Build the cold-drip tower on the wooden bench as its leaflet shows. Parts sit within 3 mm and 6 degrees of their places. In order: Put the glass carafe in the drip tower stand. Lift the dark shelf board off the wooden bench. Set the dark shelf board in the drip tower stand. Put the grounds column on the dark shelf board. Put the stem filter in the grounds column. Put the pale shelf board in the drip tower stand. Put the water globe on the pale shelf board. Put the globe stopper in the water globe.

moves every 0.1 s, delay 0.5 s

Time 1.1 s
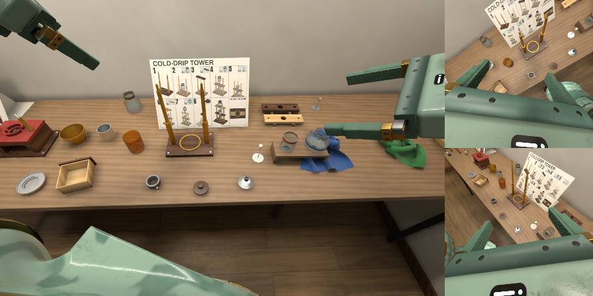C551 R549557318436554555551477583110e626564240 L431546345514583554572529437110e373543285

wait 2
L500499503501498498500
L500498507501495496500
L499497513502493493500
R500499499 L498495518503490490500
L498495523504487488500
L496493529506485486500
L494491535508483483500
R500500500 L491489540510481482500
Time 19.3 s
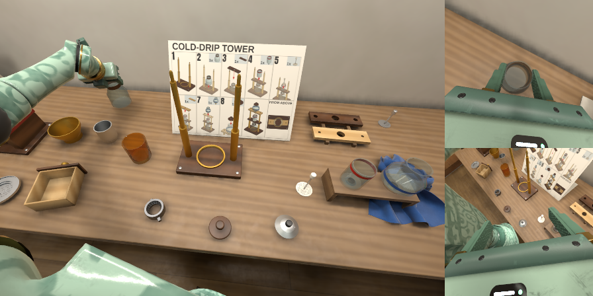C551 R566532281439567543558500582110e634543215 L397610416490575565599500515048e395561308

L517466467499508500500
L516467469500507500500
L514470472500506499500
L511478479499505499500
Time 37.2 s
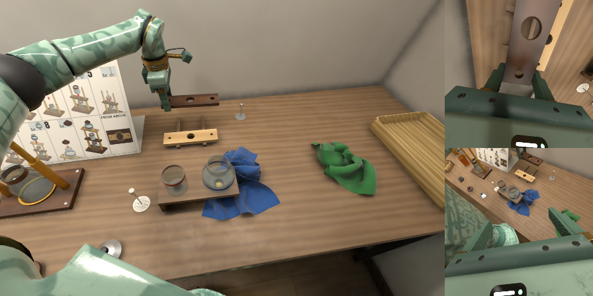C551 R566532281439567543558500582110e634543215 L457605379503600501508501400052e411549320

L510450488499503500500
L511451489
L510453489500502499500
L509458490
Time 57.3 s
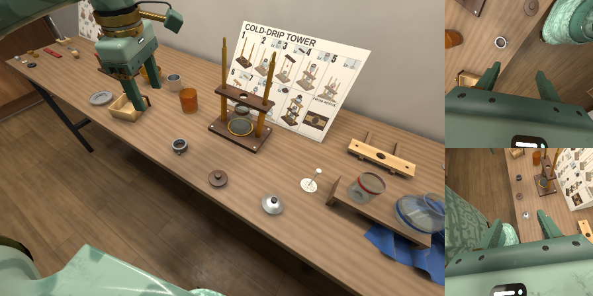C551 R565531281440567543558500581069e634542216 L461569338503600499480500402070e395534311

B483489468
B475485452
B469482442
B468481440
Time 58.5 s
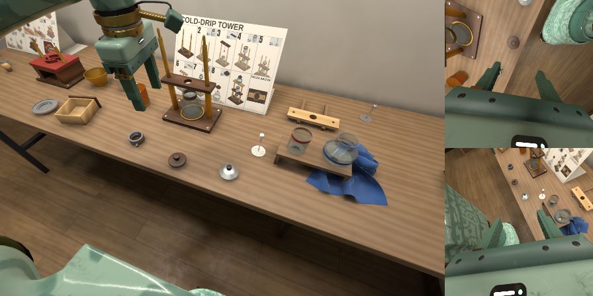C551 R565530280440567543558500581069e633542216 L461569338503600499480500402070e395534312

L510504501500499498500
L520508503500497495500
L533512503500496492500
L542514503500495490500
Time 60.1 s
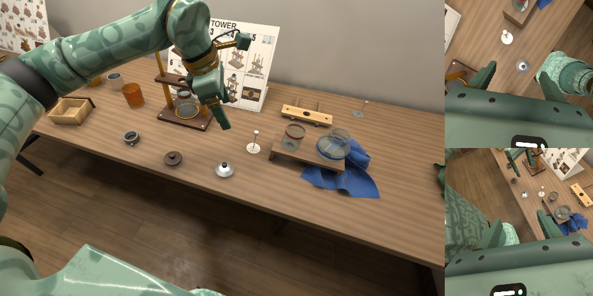C551 R565530280440567543558500581069e634541216 L506586342538593502499502400085e418553322

L542517505501495490500
L533517504500496493500
L525516504
L517515503501499498500
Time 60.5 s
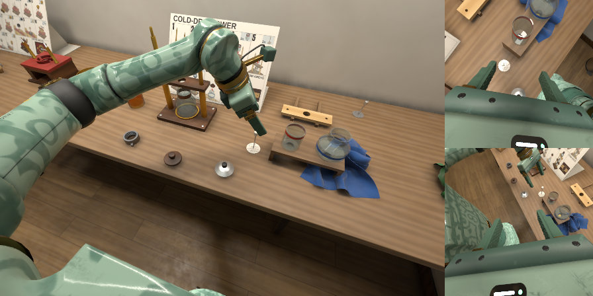C551 R565530280440568543558500581069e634541216 L527593344553584506509502400085e430564323

L509509502
hold
hold
hold
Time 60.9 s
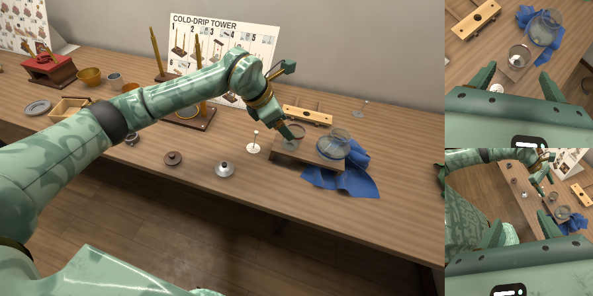C551 R565530280440567543558501581069e634541216 L545600346563577510516500401085e442573320

L505504500
L510509501
L511511501
L510511502
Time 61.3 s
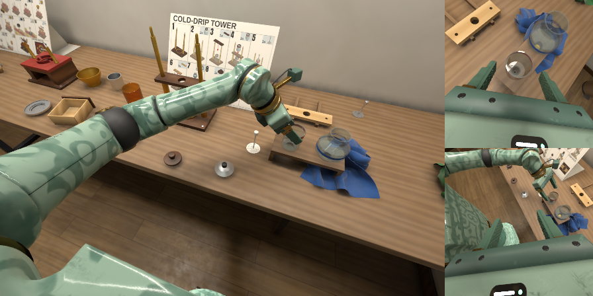C551 R565530280440567543558501581069e634541216 L550604347564576511517500401085e446576319

L509509501
L507508501
L504505500
hold
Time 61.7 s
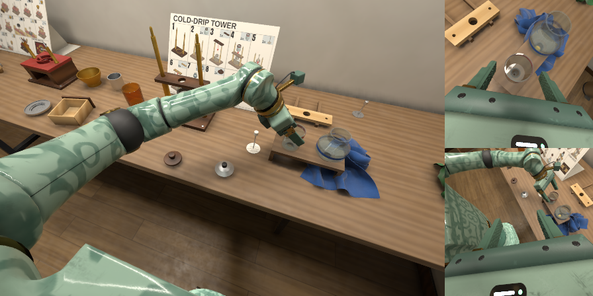C551 R565530280440567543558501581069e634541216 L552607348564576511517500401085e448576319

L500499500
L500499500500500499460
L500499500500500499460
L499499499500500500460
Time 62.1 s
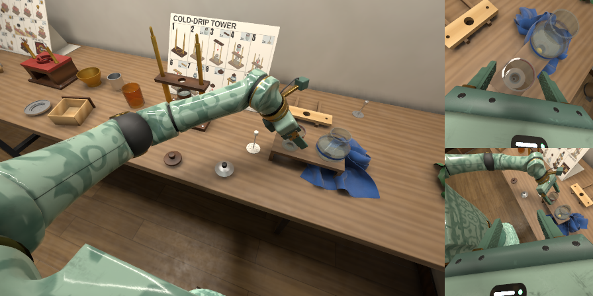C551 R565530280440567543558501581069e634541216 L556611348564576511517500401085e452578318

L499499499500500500490
L500499500500500500490
L500499500500500500490
hold
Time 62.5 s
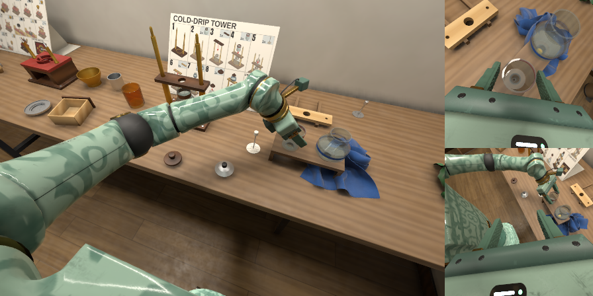C551 R565530280440567543558501581069e634541216 L556611348565575511517500401056e453578317

hold
hold
hold
hold
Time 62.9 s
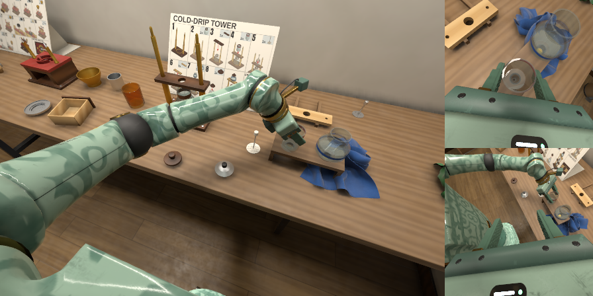C551 R565530280440567543558501581069e634541216 L556611348565575511517500401055e453578317

hold
hold
L500499499
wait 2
L500489500
L500480500
L499474500500499500500
L495474501
L484475505500497500500
L472478510500494500500
L461479515500491500500
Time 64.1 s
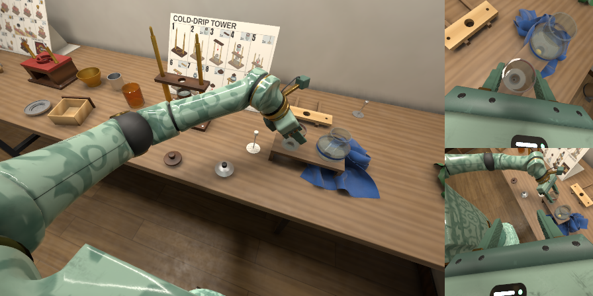C551 R565530280440567543558501581069e634541216 L556608348565575511517500401055e453577318

L455478517500490500500e464494502
L452478518500490500500
L451478519500489500500
L451477519500489501500
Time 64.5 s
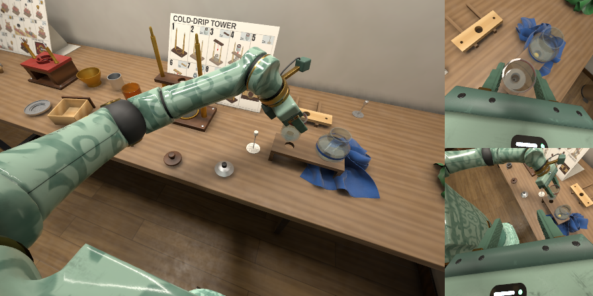C551 R565530280440567543558501581069e634541216 L552598350564575514521500402055e450572320

L451477518500489501500
L451477518499489500500
L451478518499489500500
L451477519500489500500
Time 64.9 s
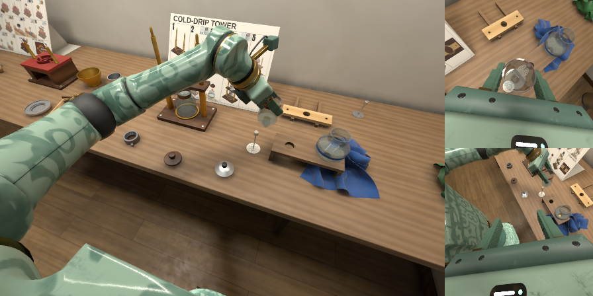C551 R565530280440567543558501581069e634542216 L533589357562575523535500406055e435569322

L451477519500489500500
L452477518500490500500
L452477518500490501500
L451478518500489501500
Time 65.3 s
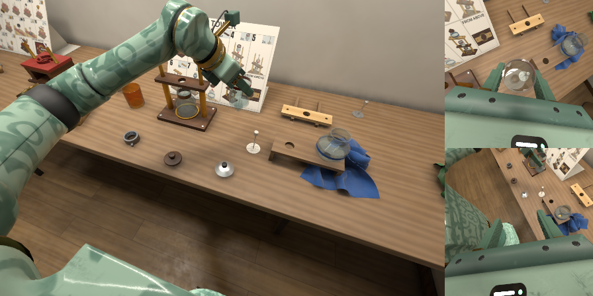C551 R565530280440567543558501582069e634542216 L513579365557575532549500413055e420564321

L451478519500488500500
L452481522500488500500
L456487527500487500500
L470501533500487500500
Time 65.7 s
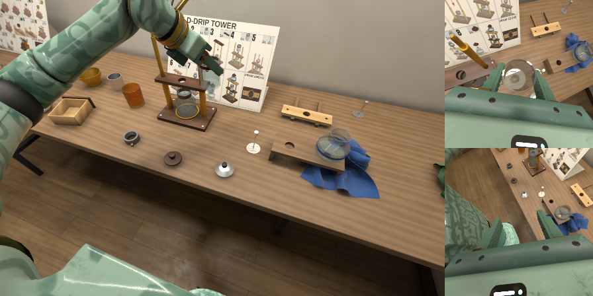C551 R565530280440567543558501581069e634542215 L492570373552575541562500422055e408558317

L485515536500487501500
L499523534500489501500
L506525528501491500500
L506523518501494500500
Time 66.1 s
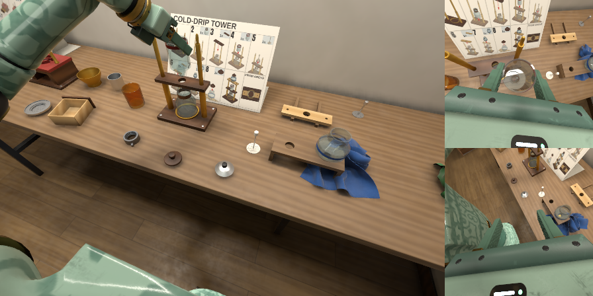C551 R565530280440567543558501581069e634542216 L472562383544576549574500433055e399552313

L504518509
L502510502
Le502506500
hold
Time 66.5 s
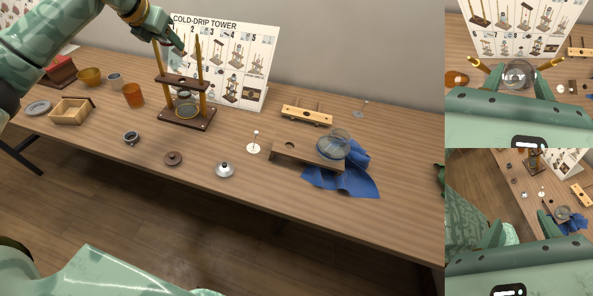C552 R565530280440567543558501581069e634541215 L466568397535576554585499447055e402552315

L501499500
hold
hold
L500503500
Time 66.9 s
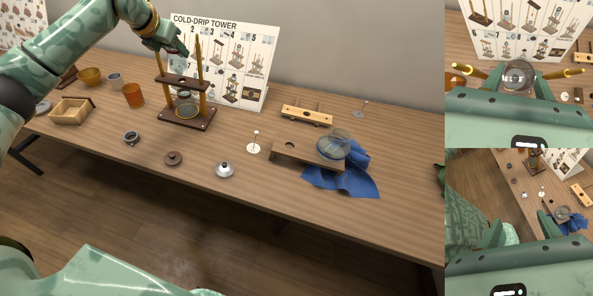C551 R565530280440567543558501581069e634541216 L467575401533576556587500450055e406556316

L501506502501500500500
L501509502
L501510501
L501511500
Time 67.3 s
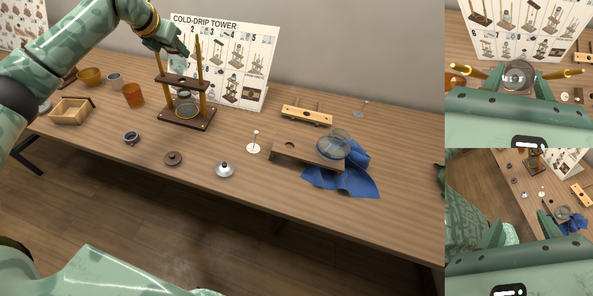C551 R565530280440567543558501581069e634541216 L468575401533576556587500450055e406557316

L500512500
L500512499
L500510499
L499508499
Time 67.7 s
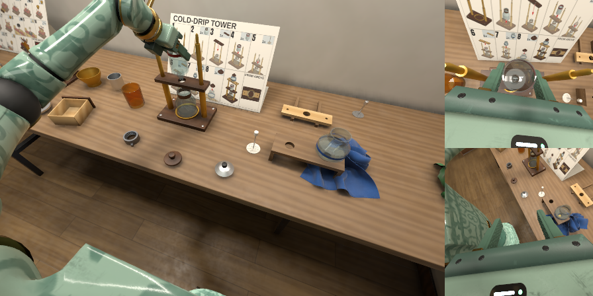C551 R565530280440567543558501581069e634541216 L468578401533576557587500450055e406558316

L499506500
hold
hold
hold
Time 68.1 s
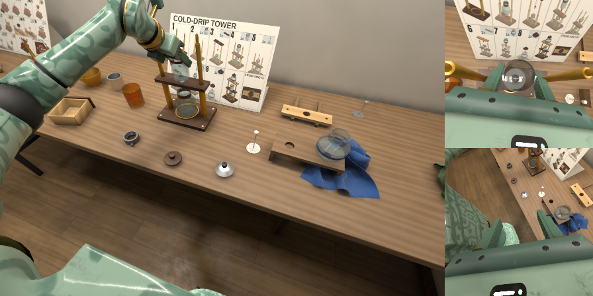C551 R565530280440567543558501581069e634541216 L468583401533575557587500450055e406560316

L500500499500500500523
hold
hold
hold
L498495496
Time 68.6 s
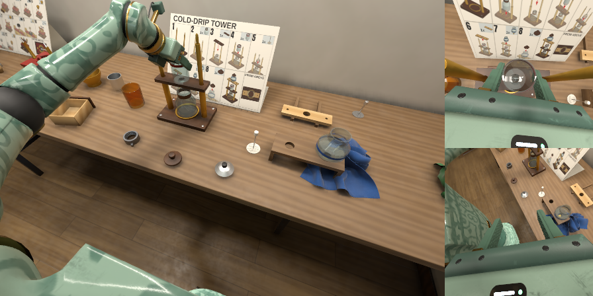C551 R565530280440567543558501581069e634541216 L468585402533575557587500450055e406562315

L495488490
L494480483
L495474476500502500500
L502473468500506500500
L512475461500510500500
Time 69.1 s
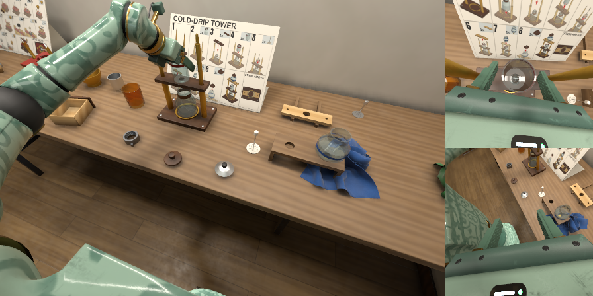C551 R565530280440567543558501581069e634541216 L468586402533575557587500450078e406562315

L523486459500512500500
L533501460499513500500
L540516465499514500462
L543526471499513500500
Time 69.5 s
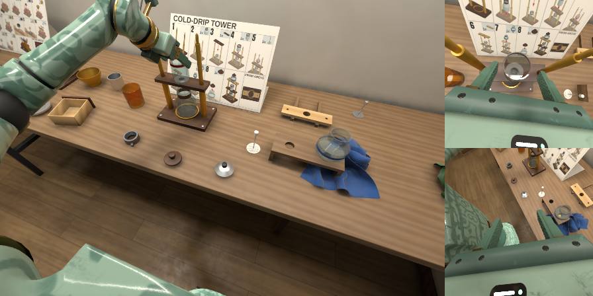C551 R565530280440567542558501581069e634541216 L466578395533575557586500449078e401559313

L542530474499512500500
L542531476500512499500
L542531476500512499500
L542531476500512500500
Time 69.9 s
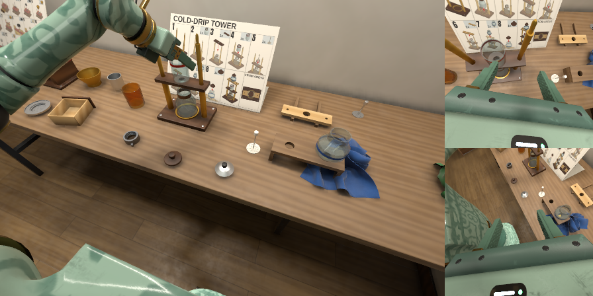C551 R565530280440567543558501581069e634541216 L475572379542575551577501437078e397557311

L541531477500512500500
L541531477500511500500
L538529480500510500500
L534528485500508499500
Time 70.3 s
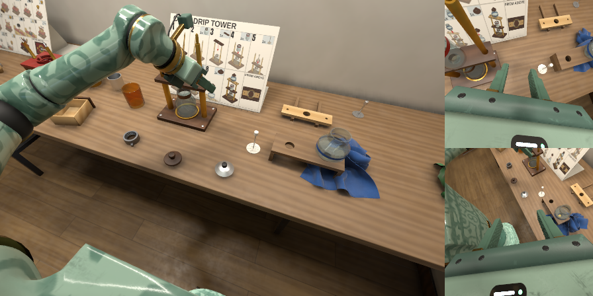C551 R565530280440567543558501581069e634541216 L492584367550575543565500424040e403564312

L528525492500506499500
L521521499
L512515502500501500500
hold
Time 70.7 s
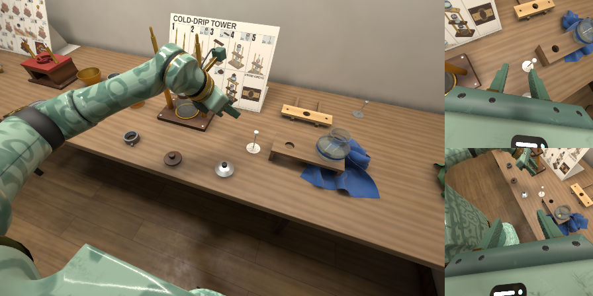C551 R565530280440567543558500581069e634541216 L510598358556575533551500414040e413572314

L501500500
hold
hold
L505507503
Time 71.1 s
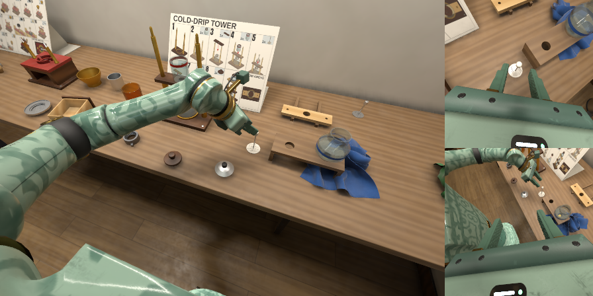C551 R565530280440567543558500581069e634541216 L523609354560575528543500409040e422579315

L510514505
L512516505
L511513504
L506507502
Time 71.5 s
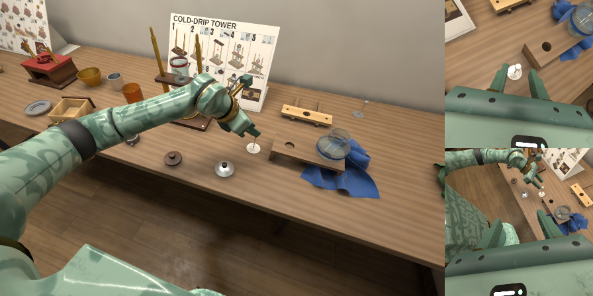C551 R565530280440567543558500581069e634541216 L524611354560575528542500409040e424580315

hold
hold
L500499500500500500460
hold
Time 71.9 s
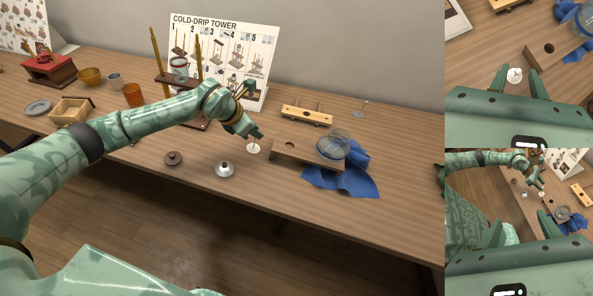C551 R565530280440567543558501581069e634541216 L528615356560575528542500409040e428581314

hold
hold
hold
hold
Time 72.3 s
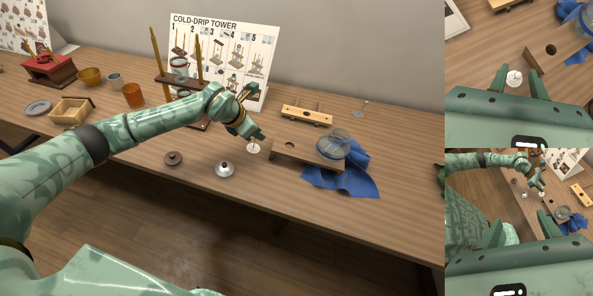C551 R565530280440567543558500581069e634541216 L529617357560575528542500409040e429582314

L499490500
L497480500
L491473502500498500500
L484470505500496500500
L473467508500494500500
L464464511500492501500
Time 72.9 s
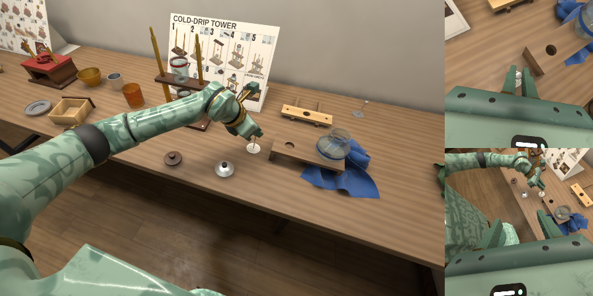C551 R565530280440567543558501581069e634541216 L529617357560575528542500409012e429582314

L459462512500491501500
L459462512500491500500
L459462512500491500500
L459462512499490500500
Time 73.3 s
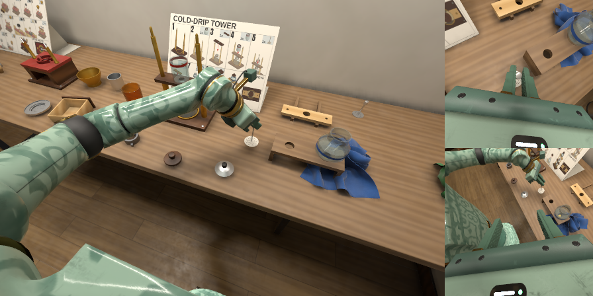C551 R565530280440567543558501581069e634541216 L526607358559575530545500411012e426578316

L459461513499490500500
L458461513500491501500
L458462513500491501500
L459462513500490500500
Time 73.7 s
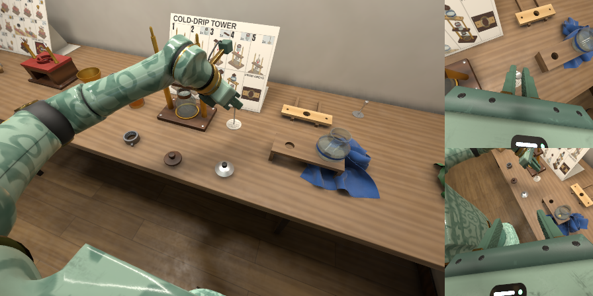C551 R565530280440567543558501581069e634541216 L510592363555575537556500417012e414569317

L460464518500490500500
L462466525500489500500
L469473536500489500500
L477481544500489500500
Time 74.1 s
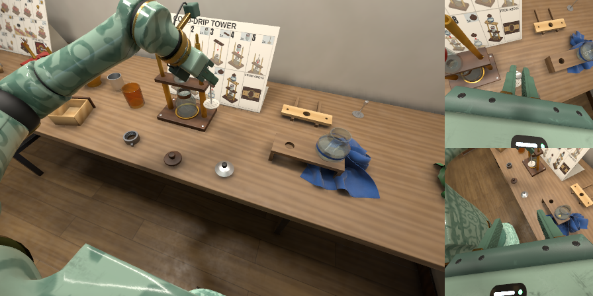C551 R565530280440567543558501581069e634541216 L492575368549576544567500426012e404559315

L486489548500490501500
L492496545501492501500
L496504533501494500500
L498509519501496500500
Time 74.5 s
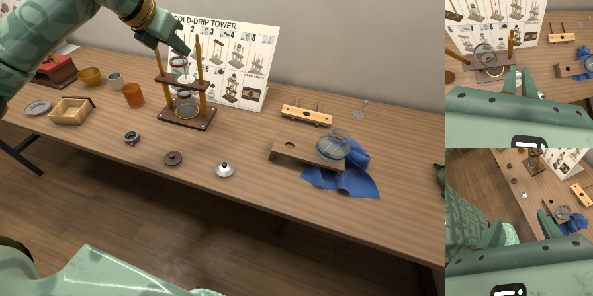C551 R565530280440567543558500581069e634541216 L475560376542576550577500436012e398551313

L499508507
L500503502
L501500500501500500500
hold
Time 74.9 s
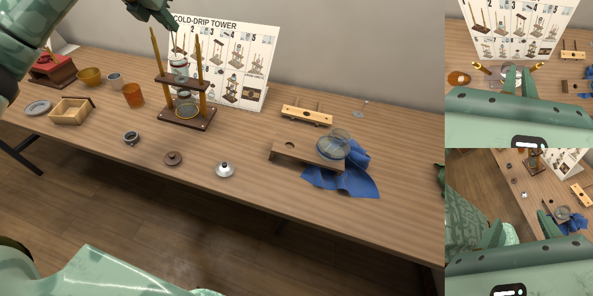C551 R565530280440567543558500581069e634541216 L468555395534576555585500447012e405546318

L500500499
hold
L500502500
L500504501
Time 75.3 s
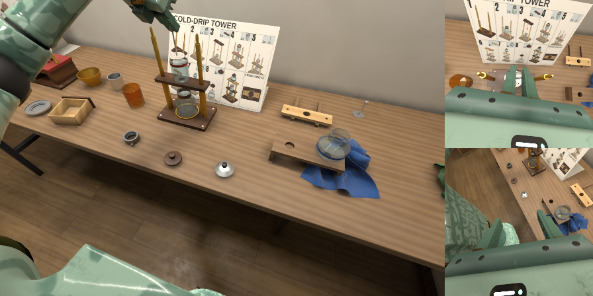C551 R565530280440567543558500581069e634541216 L467558400532576556587500450012e408547319

L500505501
L500505501501500500500
L500504500
L500504500
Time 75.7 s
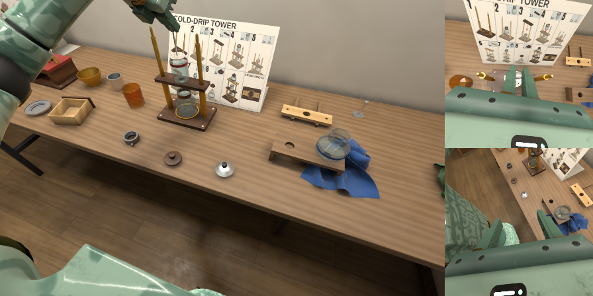C551 R565530280440567543558501581069e634541216 L468558400532576557587500450012e408548319

L500504499
hold
L499500500
hold
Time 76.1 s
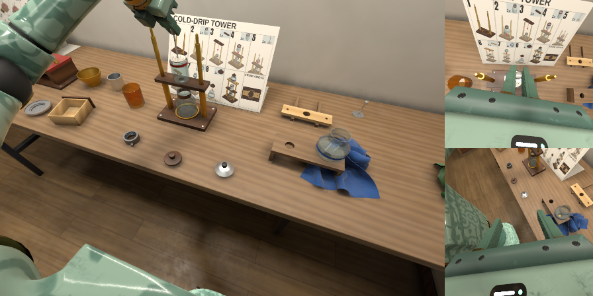C551 R565530280440567543558501581069e634541216 L468560401532575557587501450012e408549319

hold
L500507499
L500514499
L500518499e499513498
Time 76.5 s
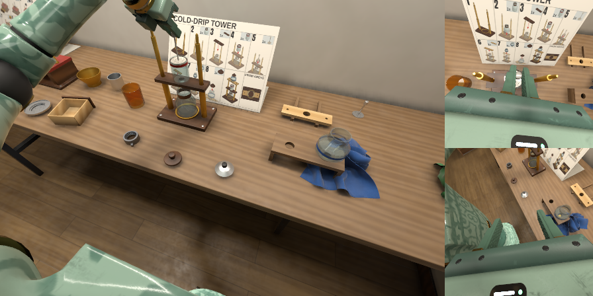C551 R565530280440567543558501581069e634541216 L468562401532575557587501450012e407550318

L500519499
L500519500
L499518500
L499514499
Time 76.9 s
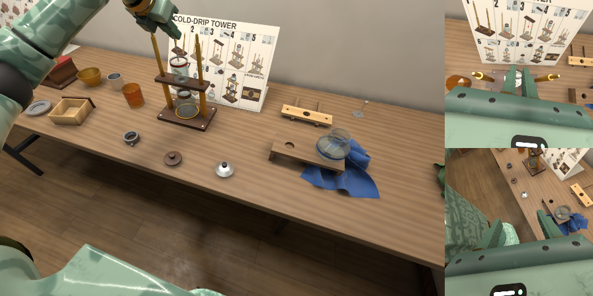C551 R565530280440567543558501581069e634541216 L468564401532575557587501450012e407550318

L500510499
L500507500
L500506499
L500503499
